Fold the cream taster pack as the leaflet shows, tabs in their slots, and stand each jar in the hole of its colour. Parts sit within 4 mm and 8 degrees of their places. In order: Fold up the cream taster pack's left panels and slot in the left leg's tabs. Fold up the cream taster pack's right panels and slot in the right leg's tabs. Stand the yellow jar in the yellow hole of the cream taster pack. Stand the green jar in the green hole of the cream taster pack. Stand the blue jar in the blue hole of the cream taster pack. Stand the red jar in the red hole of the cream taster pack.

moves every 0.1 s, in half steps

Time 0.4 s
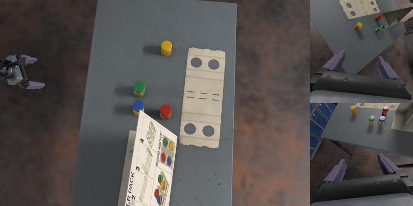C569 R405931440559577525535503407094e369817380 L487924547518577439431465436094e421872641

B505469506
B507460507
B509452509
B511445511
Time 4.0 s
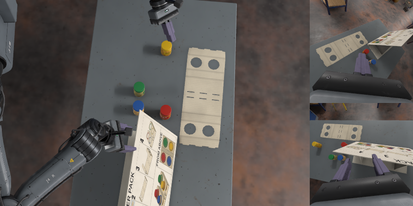C569 R494918376553583515520505402063e408855303 L527913467532569435423479440000e440868548

R595482527499512508500 L547482487498508488500
R597480528497512507500 L547482487498506488500
R595482527497512507500e608518569 L542484487498506488500
R595482527498512506500e605482555 L542484487498506488500
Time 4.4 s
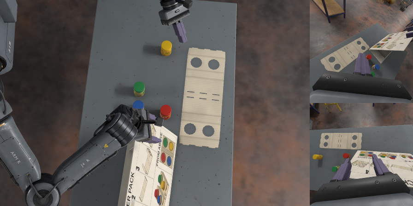C569 R515913382550586509511504401063e430866319 L538910464534565432418486444000e446865543

R597480523498512506500e601458549 L545482486498506488500
R598478524498512506500e596446551 L545482486499506491500
R598478524498512506500e586450558 L544484488499506491500
R598478524498512504500 L542484487499506491500
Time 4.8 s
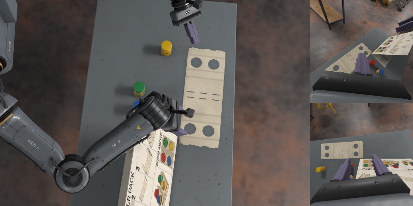C569 R535909387547588504503503400063e452856331 L546906461536562430415491448000e453861536

R596478525498510504500 L542484487499506491500
R595480527498510504500 L544482488499506491500
R589480524498510504500 L541484489499504491500
R578482522500508504500 L535486489499504491500
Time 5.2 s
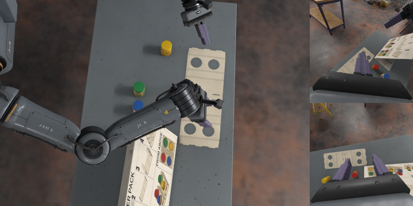C569 R558904393543590499494502400063e466848350 L557902458537559428412497453000e459854528

R560488517501508503500 L525492491499504493500
R543492511499506502500 L520492493499504493500
R522498505498504499500
hold
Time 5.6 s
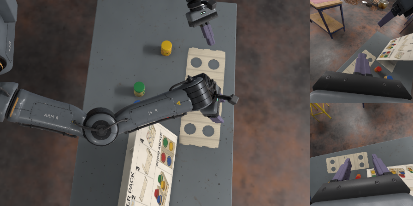C569 R566902396542591497490502401063e471842361 L560901457537557427411500455000e462851524

R498504499500500500500
hold
hold
hold
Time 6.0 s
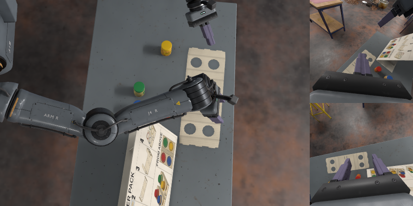C569 R565903396542591497490502401063e471842361 L560901457537557427411500455000e462851524

Re503486497
Re506474496
Re507464494
Re506464496
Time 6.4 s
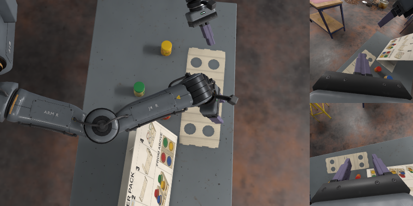C569 R565903395542591497490502401063e472837361 L560901457537557427411500455000e462851524

Re505466498
Re506464500
Re506466502
Re505466504
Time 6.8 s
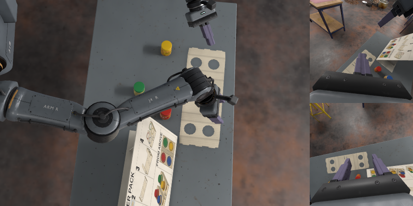C569 R565903395542591497490502401063e473829360 L560901457537557427411500455000e462851524

Re502466501
R500500500e504466506
Re503464508 L500500500
Re501464507
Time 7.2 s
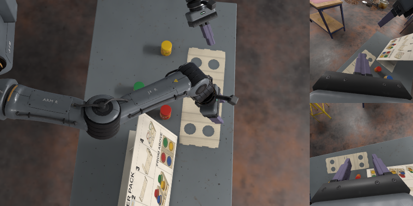C569 R565903395542591497490502401063e474822362 L560901457537557427411500455000e462851524

Re501464509
R500500500e501464513
Re500464515
Re500470515
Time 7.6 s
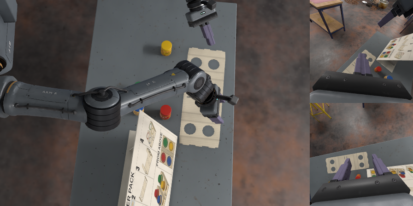C569 R566903395542591497490502401063e474814365 L560901457537557427411500455000e462851524

Re499476513
hold
hold
hold
hold
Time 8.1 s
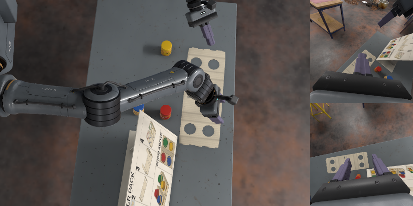C569 R566903395542591497490502401063e474811366 L560901457537557427411500455000e462851524

hold
R500502500 L500502500
R500508500e500508500 L500510500e500510496
R500518500e500516500 L500518500e500520496
R498526499e500526500 L498526499e500526500
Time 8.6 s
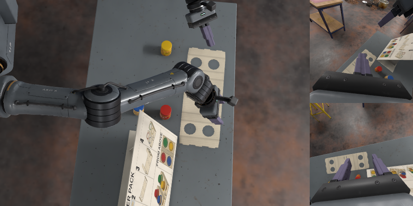C569 R565906395542591497490502401063e474813366 L560904457537557427411500455000e462853523

R500532500e501532498 L500532500e500532500
R500540500e500538500 L500540500e501538498
R500546500e500542500 L500548500e501540498
R500546500e500544500 L500548500e501542498
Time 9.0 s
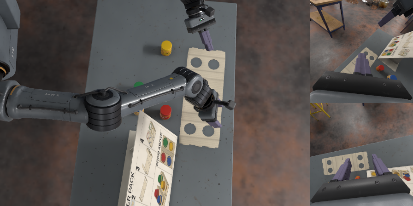C569 R565915395542591497490502401063e475821366 L560914457537557427411500455000e462861523

R500546500e500546500 L500546500e501544498
R500542500e500542500 L500542500e500542500
R500540500e500540500 L500540500e500540500
R502540501e500540500 L500538500e500540500
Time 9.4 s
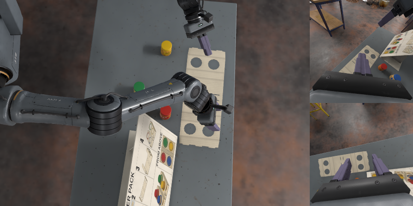C569 R566925395542591497490502401063e475831367 L560923457537557427411500455000e462871523

R500538500e500538500 L500538500e500538500
R500536500e499536497 L500536500e500536500
R500536500e501536498 L500534500e500536500
R500536500e500536500 L500536500e500536500
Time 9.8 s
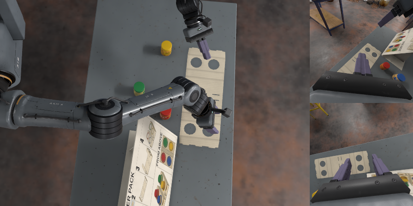C569 R566933395542591497490502401063e475839366 L560931457537557427411500455000e462879523

R500536500e500536500 L500538500e500536500
R500536500e500536500 L500536500e500536500
R500534500e500534500 L500534500e499536502
R500536500e500534500 L500534500e500536500
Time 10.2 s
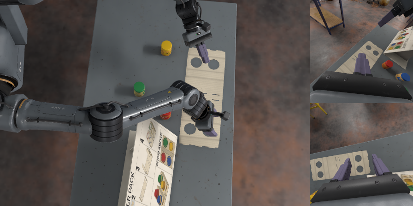C569 R566940395542591497490502401063e475847367 L560938457537557427411500455000e462887523

R500536500e500536500 L500536500e500536500
R500536500e500536500 L501538498e500536500
R500536500e499538497 L500538500e500538500
R500536500e501536498 L500536500e500538500
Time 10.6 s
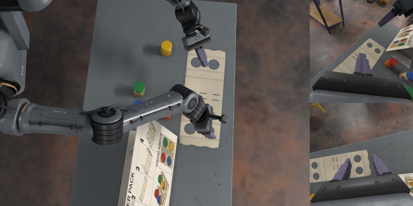C569 R565949395542591497490502401063e475856366 L560948457537557427411500455000e462895523

R500536500e500536500 L500536500e500538500
R500538500e500538500 L500538500e500538500
R500538500e500538500 L500536500e499538502
R500542500e500540500 L500540500e500540500
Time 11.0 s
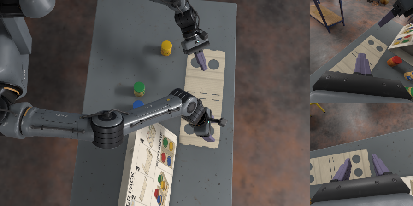C569 R566958395542591497490502401063e475864366 L560956457537557427411500455000e462904523

R500540500e500540500 L500540500e500540500
R500538500e500538500 L500540500e500540500
R500540500e500540500 L500540500e500540500
R500540500e500540500 L500540500e500540500
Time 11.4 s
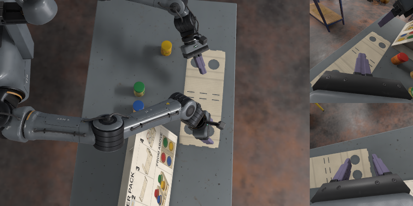C569 R565967395542591497490502401063e475873367 L560965457537557427411500455000e462913523

R500538500e501538498 L500538500e500540500
R500540500e501540498 L500540500e500540500
R500538500e500538500 L500538500e499538502
R500532500e499534497 L500532500e501536503
